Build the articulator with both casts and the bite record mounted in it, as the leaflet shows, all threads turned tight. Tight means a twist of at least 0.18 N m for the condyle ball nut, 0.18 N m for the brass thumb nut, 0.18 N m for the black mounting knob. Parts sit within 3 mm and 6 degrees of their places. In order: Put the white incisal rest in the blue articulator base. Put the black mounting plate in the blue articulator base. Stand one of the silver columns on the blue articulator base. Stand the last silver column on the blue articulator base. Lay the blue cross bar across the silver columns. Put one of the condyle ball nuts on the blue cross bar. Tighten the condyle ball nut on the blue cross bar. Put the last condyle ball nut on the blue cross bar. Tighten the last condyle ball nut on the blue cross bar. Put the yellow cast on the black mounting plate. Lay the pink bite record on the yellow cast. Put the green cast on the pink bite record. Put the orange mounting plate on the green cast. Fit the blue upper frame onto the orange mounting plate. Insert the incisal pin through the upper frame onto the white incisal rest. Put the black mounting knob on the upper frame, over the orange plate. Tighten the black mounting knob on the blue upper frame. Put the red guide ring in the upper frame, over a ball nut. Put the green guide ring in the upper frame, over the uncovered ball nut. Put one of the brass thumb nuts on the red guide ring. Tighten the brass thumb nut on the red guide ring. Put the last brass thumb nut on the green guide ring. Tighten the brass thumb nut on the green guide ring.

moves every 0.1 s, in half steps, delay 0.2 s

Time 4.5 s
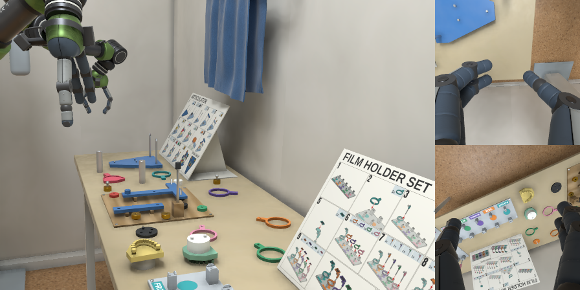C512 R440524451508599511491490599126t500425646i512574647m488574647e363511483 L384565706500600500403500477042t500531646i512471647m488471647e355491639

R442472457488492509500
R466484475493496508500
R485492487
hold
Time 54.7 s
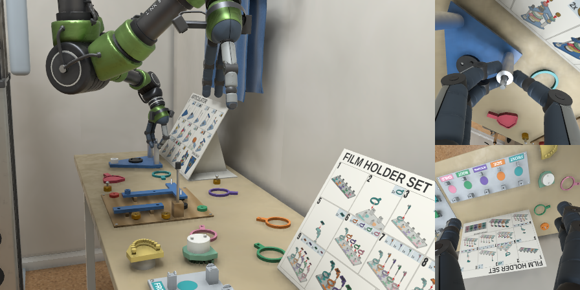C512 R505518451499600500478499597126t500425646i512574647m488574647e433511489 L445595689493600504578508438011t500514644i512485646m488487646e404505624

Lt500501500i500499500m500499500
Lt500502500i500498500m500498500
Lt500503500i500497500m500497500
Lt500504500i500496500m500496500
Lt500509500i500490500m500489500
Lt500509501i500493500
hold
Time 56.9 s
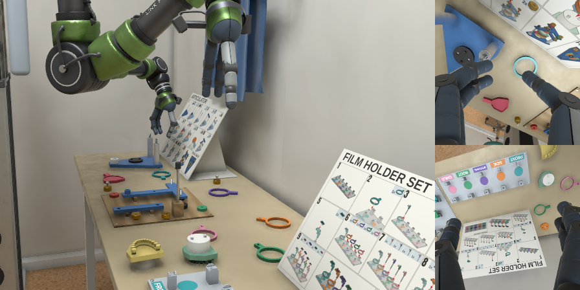C512 R505518451499600500478500597126t500425646i512574647m488574647e433511489 L454580679493600504575508434039t500529645i512472646m488473646e403508614

L557498383498512498500
L550500381498512498500
L543500378500512498500
L537500376500512498500
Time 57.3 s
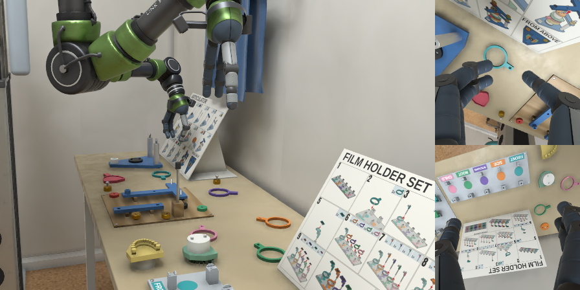C512 R505518451499600500478499597126t500425646i512574647m488574647e433511489 L466580659494600504570508429039t500529645i512472646m488473646e402510605

L528500373500512498500
L521500371498512498500
L511502369498514498500
L503504371498514498500
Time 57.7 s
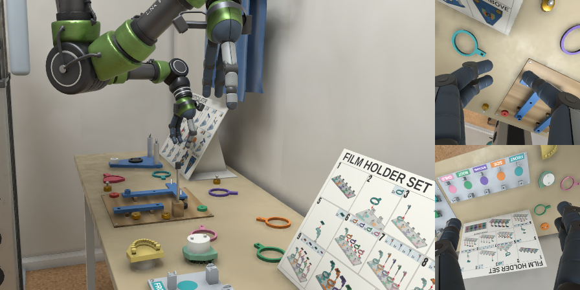C512 R505518451499600500478499597126t500425646i512574647m488574647e433511489 L474580637494600505564508424039t500529645i512472646m488473646e397511597

L493510371498514498500
L485514372498514498500
L475518374498514498500
L465520377498514498500
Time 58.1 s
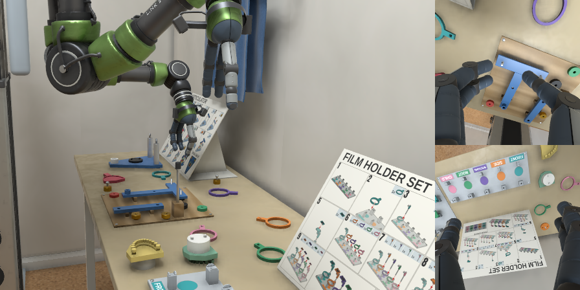C512 R505518451499600500478499597126t500425646i512574647m488574647e433511489 L475581614495600505557507418040t500529645i512472646m488473646e389511591

L456526381498514498500
L447530385498514498500
L437534389498516498500
L432534394497516497500
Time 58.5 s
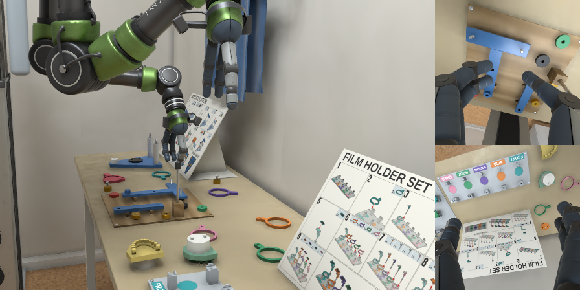C512 R505518451499600500478499597126t500425646i512574647m488574647e433511488 L470585591496600505550507414040t500529645i512472646m488473646e380510591

L426534405498516498500
L425534418498514498500
L440536441498510498500
L462536465498506498500
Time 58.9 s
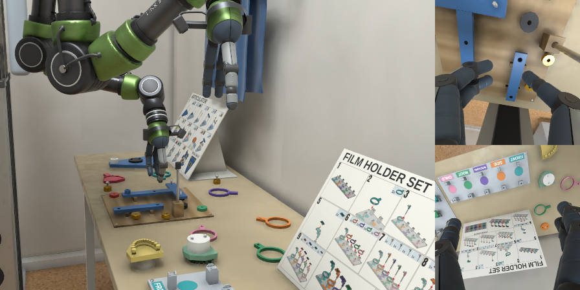C512 R505518451499600500478499597126t500425646i512574647m488574647e433511488 L459591572497600506541506409040t500529645i512472646m488473646e371509595

L480526484
hold
hold
hold
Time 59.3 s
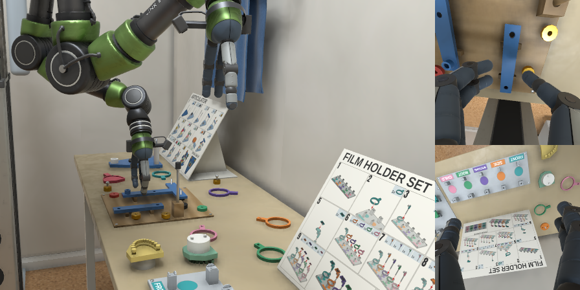C512 R505518451499600500478499597126t500425646i512574647m488574647e433511488 L451597564498600505537506407040t500529645i512472646m488473646e368508599

hold
hold
L498500502
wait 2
L498500500
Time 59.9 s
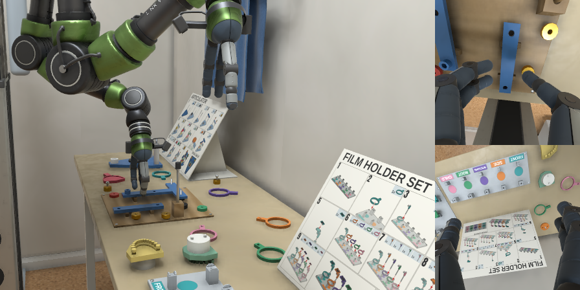C512 R505518451499600500478499597126t500425646i512574647m488574647e433511488 L451597564498600505537505407040t500529645i512472646m488473646e368508599

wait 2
L498518500500502500500
L498538498
L498556498
L498562498
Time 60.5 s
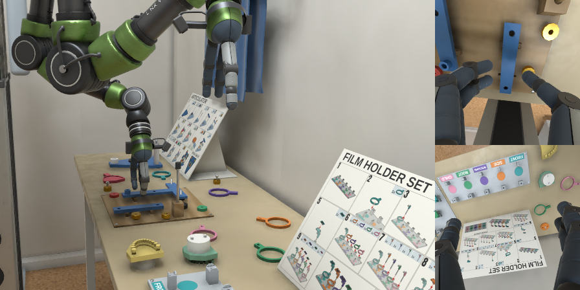C512 R505518451499600500478499597126t500425646i512574647m488574647e433511488 L451598564498600505537505407040t500529645i512472646m488473646e369508598

L498554500
L498538500
L498520500
hold
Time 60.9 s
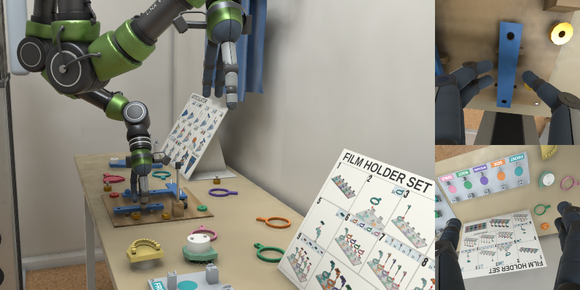C512 R505518451499600500478499597126t500425646i512574647m488574647e433511488 L451608563498600505536505407040t500529645i512472646m488473646e373509597

hold
hold
L498500500502500500500t500496500i500503500m500503500
Lt500488500i500511500m500511500
Li500511500
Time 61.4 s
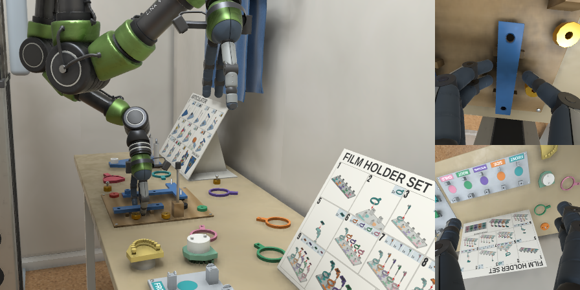C512 R505518451499600500478499597126t500425646i512574647m488574647e433511488 L451611563498600505536505407040t500529645i512472646m488473646e374509597

Lt500493500i500511500m500510500
Lt500496498i500502499m500502499
Lt500488495i500507497m500508497
Lt500480490i500513494m500513494
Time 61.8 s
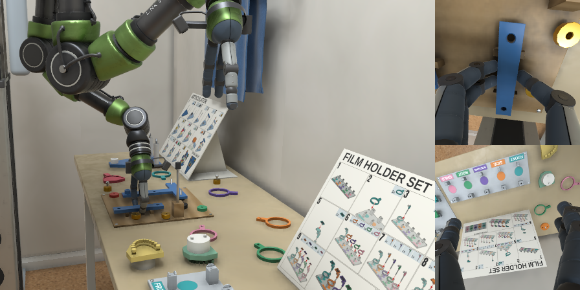C512 R505518451499600500478499597126t500425646i512574647m488574647e433511488 L451611564498600506536506407023t500520646i512480647m488480647e374509597

Lm500514494
L498496500t500481492i500516494m500516494
L498486500
L501472504500498500500t500483493
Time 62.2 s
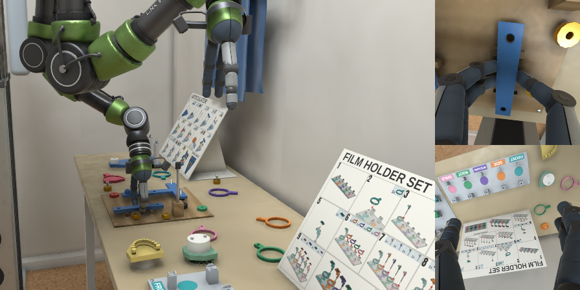C512 R505518451499600500478499597126t500425646i512574647m488574647e433511488 L451611564498600506536506407020t500518644i512480646m488480646e374509597

L515460521500488498500
L530454543498474498500
L543452566498462498500
L551452585500454500500
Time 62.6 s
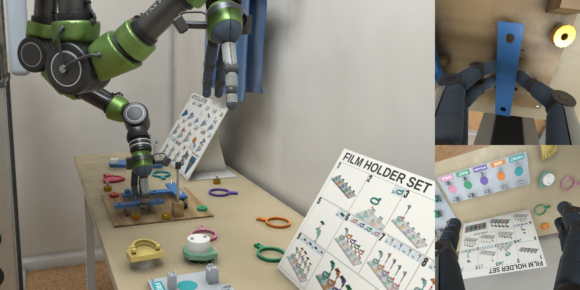C512 R505518451499600500478499597126t500425646i512574647m488574647e433511488 L451607565498600505538506408020t500518644i512480646m488480646e373509597

L552456599500450500500
L550462610500448500500
L545474615500448500500
L540486618502450500500
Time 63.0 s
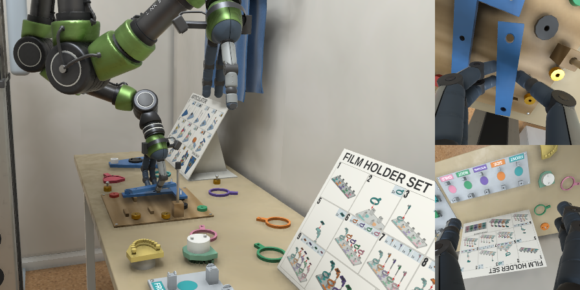C512 R505518451499600501478499597126t500425646i512574647m488574647e433511488 L460599578497600503561504421020t500518644i512480646m488480646e371509593

L530494618502452500500
L522498614502456500500
L512498596502464500500
L508498574502474500500
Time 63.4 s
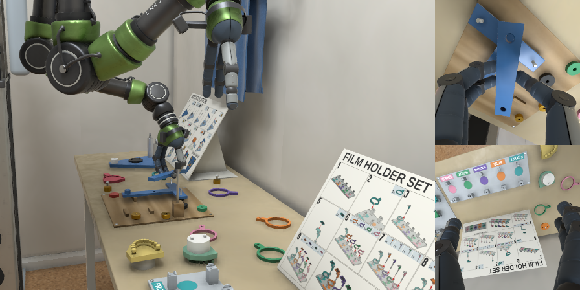C512 R505518451499600501478499597126t500425646i512574647m488574647e433511488 L468596599496600501582504443020t500518644i512480646m488480646e376510588

L503498542502486500500
L500500520
L497500505
hold
